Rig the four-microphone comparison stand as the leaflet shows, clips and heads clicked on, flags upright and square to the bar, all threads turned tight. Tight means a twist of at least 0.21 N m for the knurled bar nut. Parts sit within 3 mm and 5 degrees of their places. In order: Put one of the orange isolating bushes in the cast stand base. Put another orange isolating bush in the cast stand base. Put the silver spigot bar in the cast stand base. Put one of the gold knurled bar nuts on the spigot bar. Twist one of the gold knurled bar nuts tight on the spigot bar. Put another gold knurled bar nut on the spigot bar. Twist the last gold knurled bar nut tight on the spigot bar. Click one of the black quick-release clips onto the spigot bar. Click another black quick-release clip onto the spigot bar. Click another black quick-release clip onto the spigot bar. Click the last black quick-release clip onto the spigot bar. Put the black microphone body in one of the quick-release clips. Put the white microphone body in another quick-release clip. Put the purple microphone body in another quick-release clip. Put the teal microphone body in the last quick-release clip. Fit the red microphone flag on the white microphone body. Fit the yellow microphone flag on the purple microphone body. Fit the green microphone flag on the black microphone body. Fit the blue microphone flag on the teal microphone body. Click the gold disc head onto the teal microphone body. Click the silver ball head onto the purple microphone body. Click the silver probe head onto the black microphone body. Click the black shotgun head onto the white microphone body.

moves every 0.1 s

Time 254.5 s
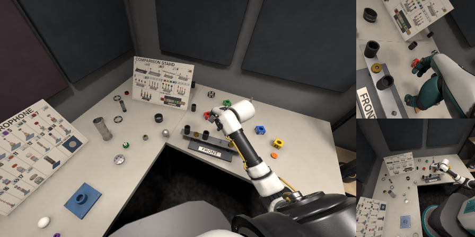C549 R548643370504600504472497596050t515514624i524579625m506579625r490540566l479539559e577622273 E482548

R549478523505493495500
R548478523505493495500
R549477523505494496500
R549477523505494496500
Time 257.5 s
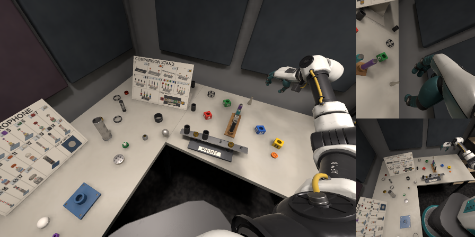C549 R621614404517593532442483579050t515514624i524579625m506579625r490540566l479539559e599582297 E482548

R498523499e499524502
R499527499e499526502
R499528498500500499500e500527501
R499526498e501526501
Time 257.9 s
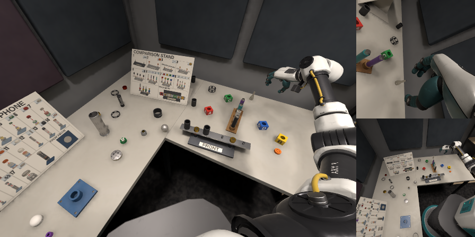C549 R621615403517593532442483580050t515514624i524579625m506579625r490540566l479539559e599582295 E482548

R498522498e501524501
R498519498e501522502
R499520498e501521501
R499520498e501521501
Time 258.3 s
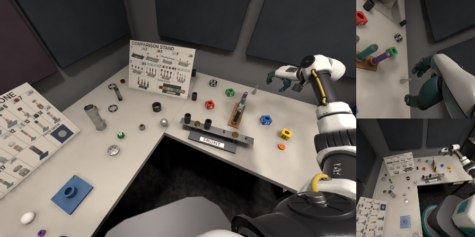C550 R622615401517593532442484580050t515514624i524579625m506579625r490540566l479539559e601581293 E482548

R499519498e501521501
R499519498e502521501
R499520498e502521501
R499521498e502521501
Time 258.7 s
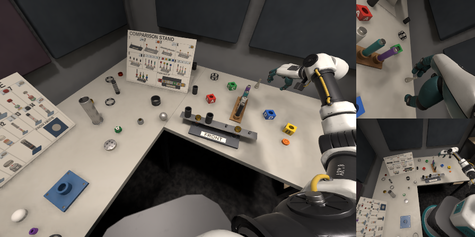C551 R623614398517593532442484580050t515514624i524579625m506579625r490540566l479539559e603580290 E482548

R499519498e503520501
R499519498e503520500
R499520498e504520500
R499520498e504520500
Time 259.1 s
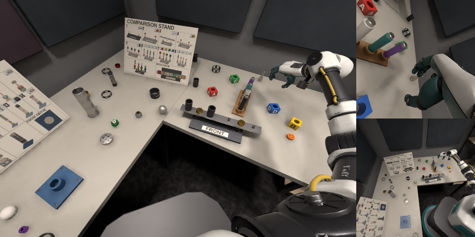C553 R624613395518593532442484580050t515514624i524579625m506579625r490540566l479539559e606578286 E482548

R499517498e505518499
R499512498e506514499
R499505498
hold
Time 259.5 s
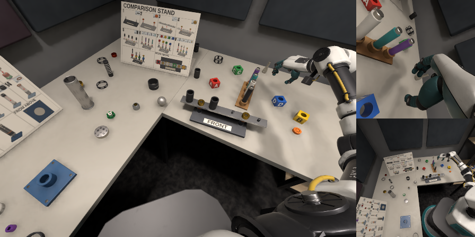C555 R625610391517593532442484580050t515514624i524579625m506579625r490540566l479539559e610574281 E482548

hold
hold
hold
hold
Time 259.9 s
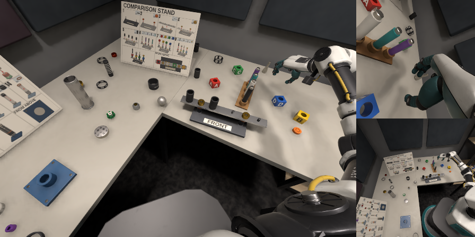C555 R625610392518593532442484580050t515514624i524579625m506579625r490540566l479539559e610574281 E482548

hold
B501495507
B504487518
B507476532
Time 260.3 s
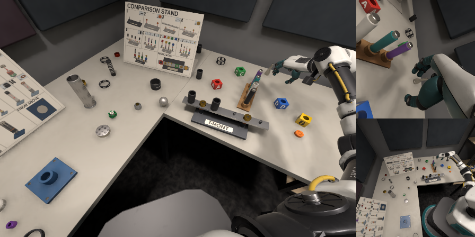C554 R626609392518593532442483580050t515514624i524579625m506579625r490540566l479539559e611574281 E482548

B511467545
B514459556
B517453565
B519447573
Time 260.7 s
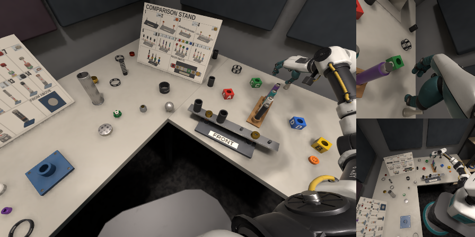C555 R625610392517593532442483580050t515514624i524579625m506579625r490540566l479539559e609574278 E482548

R497498499500500500500 B520444579
B520443580
B521443580
B520444577
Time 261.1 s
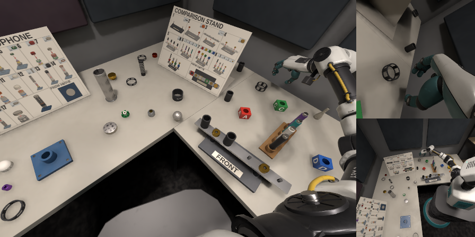C555 R625610392517593532442483580050t515514624i524579625m506579625r490540566l479539559e609574277 E482548

B519448573
B516453566
B514459557
B511467545
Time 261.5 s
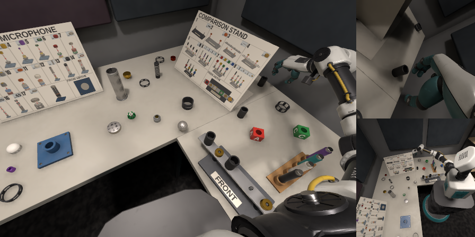C555 R624610391517593532442484580050t515514624i524579625m506579625r490540566l479539559e609574277 E482548

B508476534
R499497497 B504486520
hold
hold
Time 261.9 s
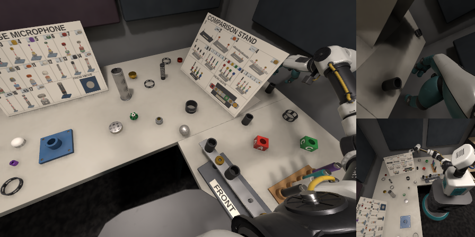C555 R624610391517593532442484580050t515514624i524579625m506579625r490540566l479539559e610573280 E482548

hold
hold
hold
hold
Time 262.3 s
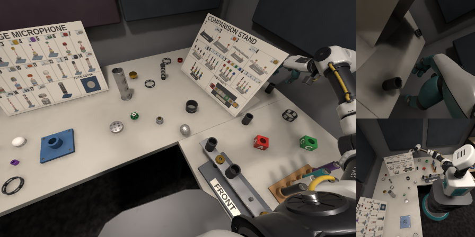C555 R625610392517593532442483580050t515514624i524579625m506579625r490540566l479539559e610574281 E482548

hold
hold
R496502499
R493507500
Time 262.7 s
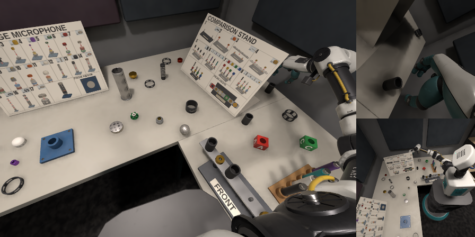C555 R624611392517593532442483580050t515514624i524579625m506579625r490540566l479539559e610574282 E482548

R491511501501499500500
R492509501
hold
R497500499
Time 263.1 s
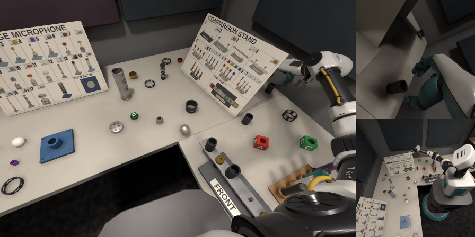C555 R622614393517593533441483579050t515514624i524579625m506579625r490540566l479539559e608577282 E482548

hold
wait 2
R499505498
R499513499
R499519499
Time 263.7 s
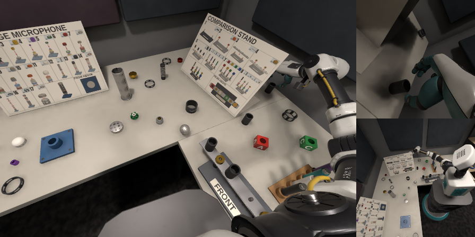C555 R622618393517593533441483579050t515514624i524579625m506579625r490540566l479539559e608578282 E482548

R500519499
R499518498
R499515497
R499509498
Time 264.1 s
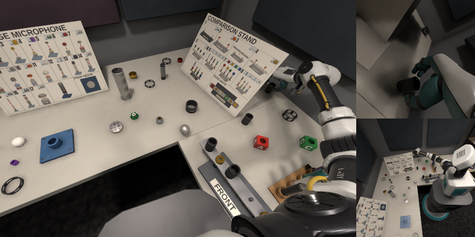C555 R622625393517593533441483579050t515514624i524579625m506579625r490540566l479539559e606582283 E482548

R499502498
hold
hold
hold
Rt500505500i500495500m500495500
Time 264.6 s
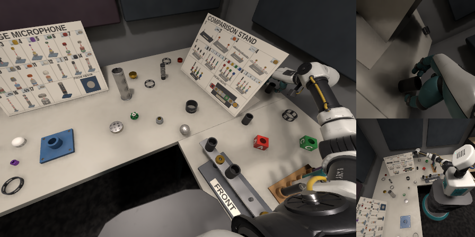C555 R622626393517593533441483579050t515514624i524579625m506579625r490540566l479539559e605583283 E482548

hold
Rt500505500i500495500
Rt500504500i500495500m500496500
Rt500504500i500495500m500496500
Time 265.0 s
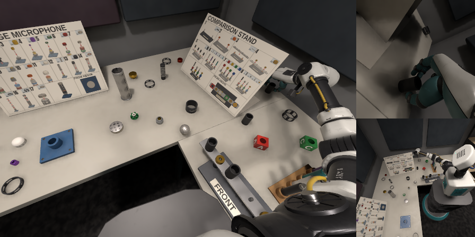C555 R622626393517593533441483579038t515520624i524572625m506573625r490540566l479539559e605583283 E482548

Ri500495500m500496500
Rt500504500i500495500m500496500
Ri500495500m500496500
Rt499504500i500495500m500496500
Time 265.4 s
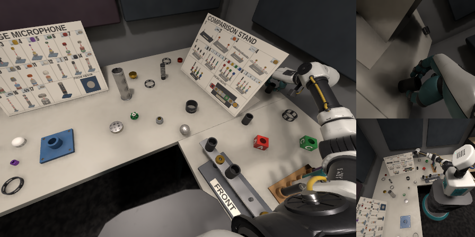C555 R622626393517593533441483579029t516523624i524567626m506568625r490540566l479539559e605583283 E482548

Rt499504500i500497500m500496500
Rt500499500i500500499m500495500
Rt501508499i499496499m500497499
Rt502522493i498489496m500491496r500500498l500500498
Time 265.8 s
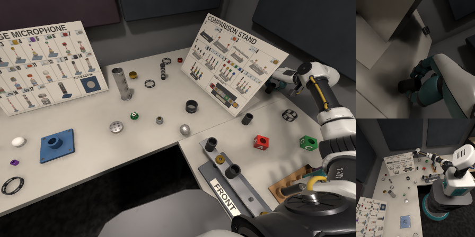C555 R622626393517593533441483579027t515524625i524565625m506566625r490540566l479539559e606583283 E482548

Rt504536486i498483494m499486493r500500497l501500497
R499497498t504537485i498481494m499484493
R499494498i497480493m499483493r500500497l501501497
R499488498r500500497
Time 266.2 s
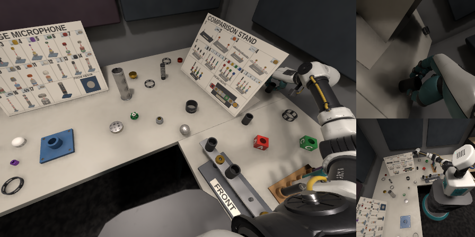C555 R622625393517593533441483579023t515526624i524564625m505565625r490540562l479540556e606582283 E482548

R499480498l500500498
R499470498t504536485m501484493r500500497l500500498
R499459498
R499448499r500501497l500501498
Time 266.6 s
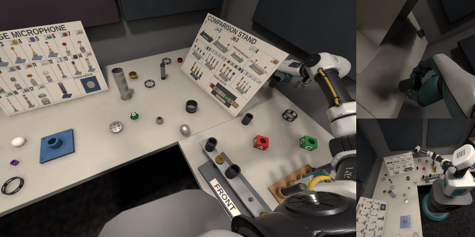C555 R622614393517593533441483579024t515526624i523564625m506565625r490540559l479540553e608578282 E482548

R498441499
R498437498
R499435498499500500500r499501498l500501499
R499435498
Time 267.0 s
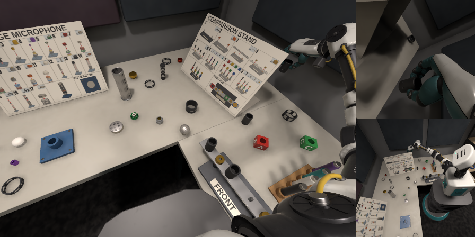C555 R622590393517593532441483579024t515526624i523564625m506565625r490542557l478541552e609571285 E482548

R498436498
R497437498
R496436497500499500500
R490438494500496500500
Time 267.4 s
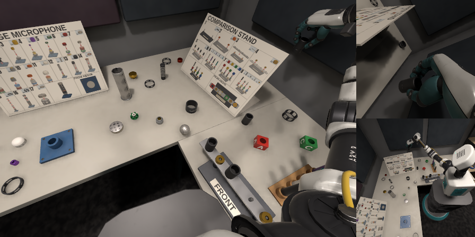C555 R621567393516593532440483579024t515526624i523564625m506565625r490542556l478541552e602566296 E482548

R481442488500493499500
R469451481500488499500
R459463475501484499500
R452477472500481500500
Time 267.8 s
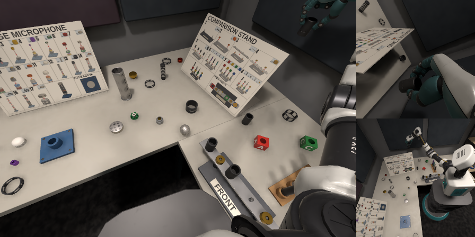C555 R609550386512593535428484567024t515526624i523564625m507565625r490542556l478541552e598560302 E482548

R449489469500479501500
R447496469499478501500
R446499469499478501500
R445499469499478501500
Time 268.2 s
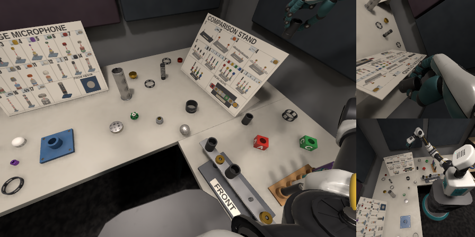C555 R589548375502593536412484545024t515526624i523564625m507565625r490542556l478541552e605562294 E482548

R444499469500478501500
R445499469500478501500
R445499470500478502500
R446499470499478502500
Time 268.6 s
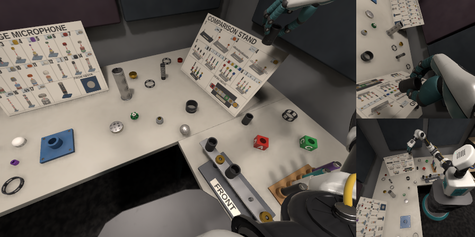C555 R569548364492593536403484519024t515526624i523564625m507565625r490542556l478541552e608561290 E482548

R445500470499478501500
R444499470499478501500
R444499470499478501500
R445498470499478501500
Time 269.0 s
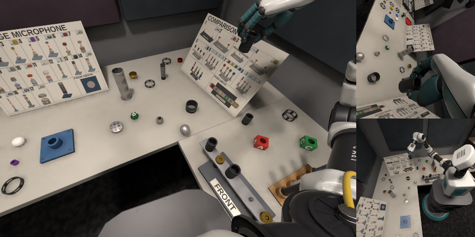C555 R547549353481593531402483491024t515526624i523564625m507565625r490542556l478541552e603565296 E482548

R446499470500478500500
R447500471500478500500
R446504470499478501500
R450514473499480501500
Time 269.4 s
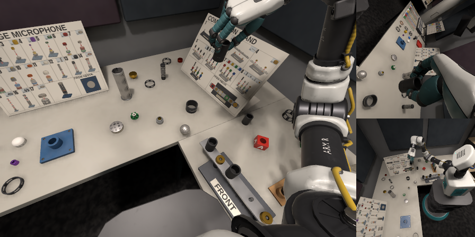C555 R527550342473593524409483463024t515526624i523564625m507565625r490542556l478541552e589572306 E482548

R457528476499483500500
R471535483500488500500
R486534490
R496524496
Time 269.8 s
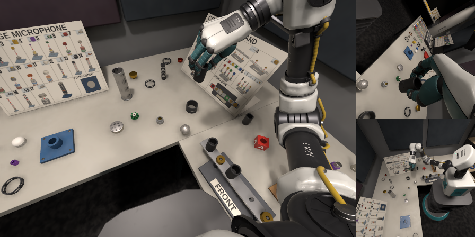C555 R517563337470593520415483451024t515526624i523564625m507565625r490542556l478541552e583583307 E482548

R500512498
R499502499
hold
hold
